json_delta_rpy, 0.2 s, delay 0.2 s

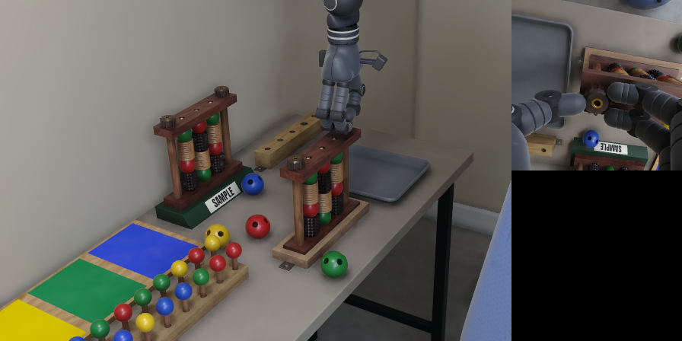R 611 -164 207, 1 0 -100, -25 97 0, 20, tips 0 -23 159, 15 20 161, -15 19 161. Base. Camera -247 945 840, 63 -62 -46, -73 -68 -7

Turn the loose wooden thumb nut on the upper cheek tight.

{"arm": {"position": {"x": -1.2, "y": -1.2, "z": 0.0}, "rotation": {"roll": 0.1, "pitch": 0.2, "yaw": -20.6}, "grip": 0.03}}
